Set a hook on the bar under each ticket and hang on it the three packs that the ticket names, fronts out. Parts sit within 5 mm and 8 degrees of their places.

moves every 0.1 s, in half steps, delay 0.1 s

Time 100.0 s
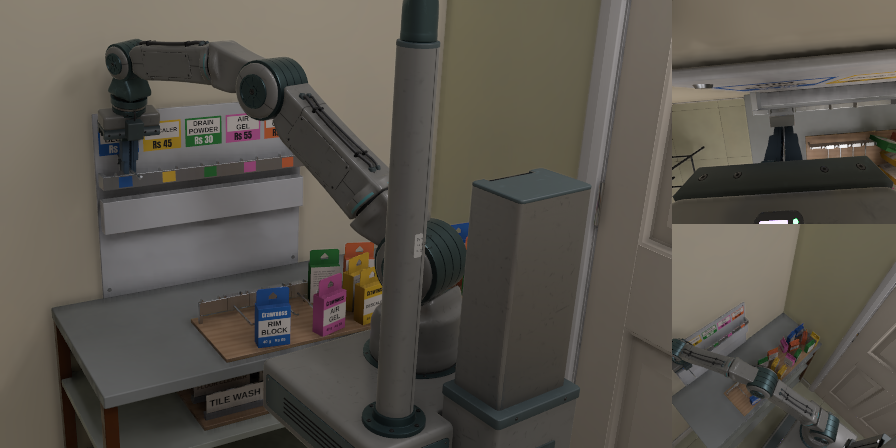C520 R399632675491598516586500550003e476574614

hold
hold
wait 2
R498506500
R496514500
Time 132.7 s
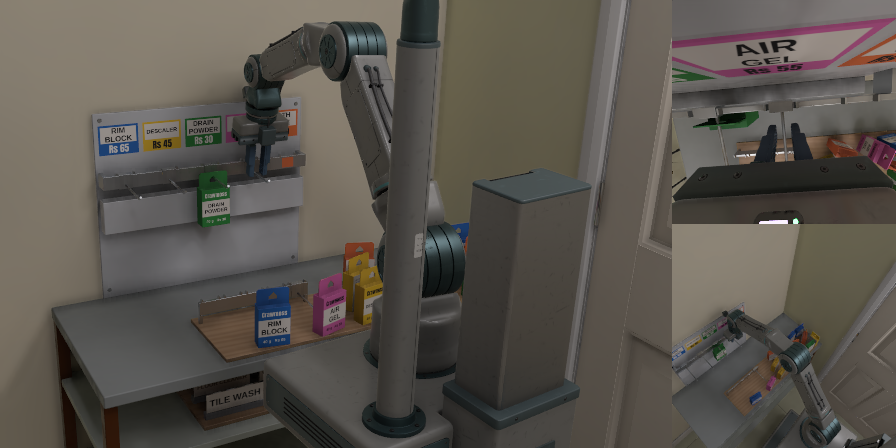C520 R461640705491598516587500550020e510558622

R565506401
R562550413500500500500
R554588432
R542616456500500500500
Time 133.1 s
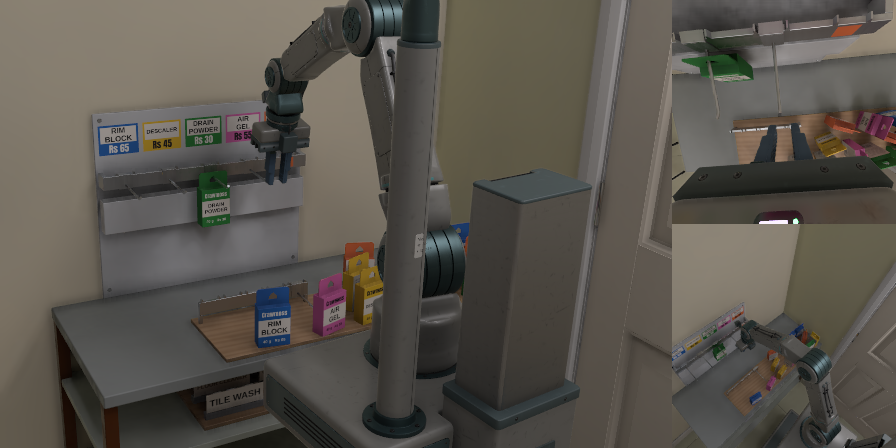C520 R474641686490598517587500550020e519546607

R533626471
R530630477
R528628479500500502500
R526618481502500502500
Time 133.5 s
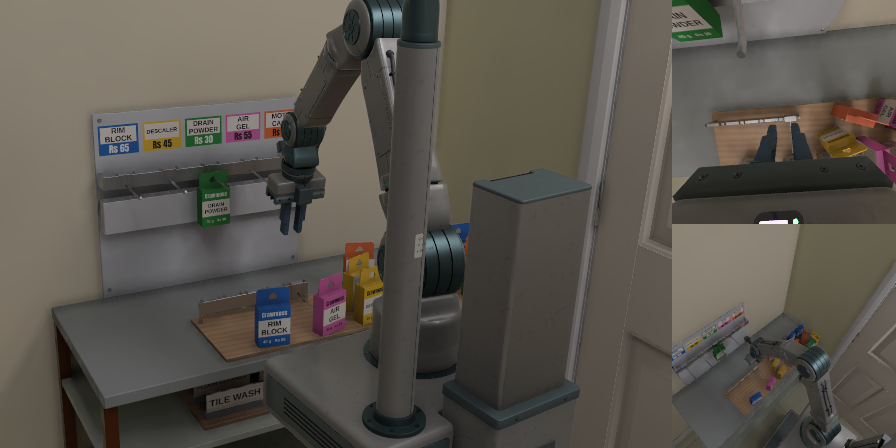C520 R482666679490598517587500550020e518548612

R522604484
R517576488
R511548493
R506522497
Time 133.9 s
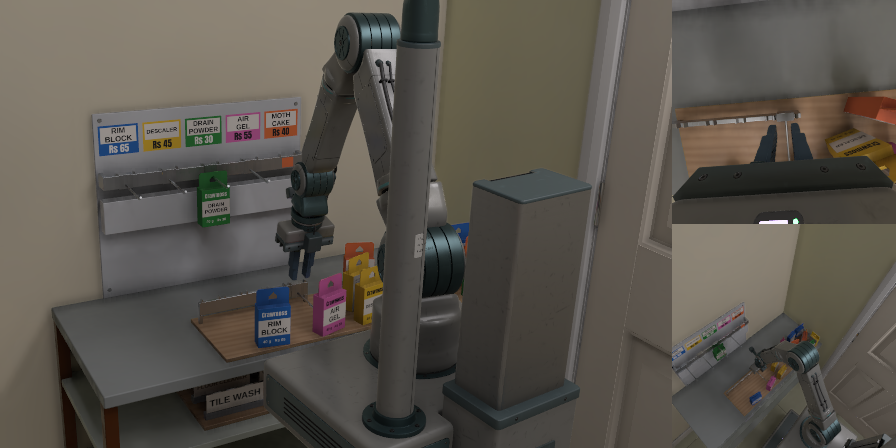C520 R486688675489598518587500550020e515556623

R502506498
hold
hold
R500512500
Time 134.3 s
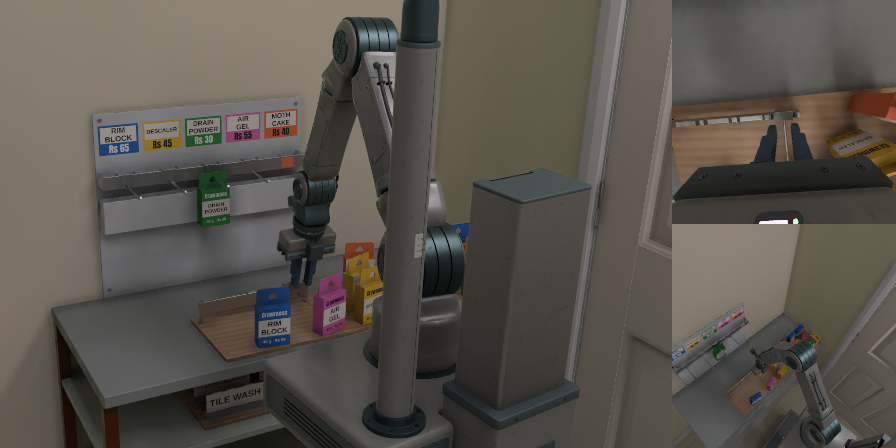C520 R487691675489598518587500550020e515558624

R500526502
R500538502
R500540502
R500530500
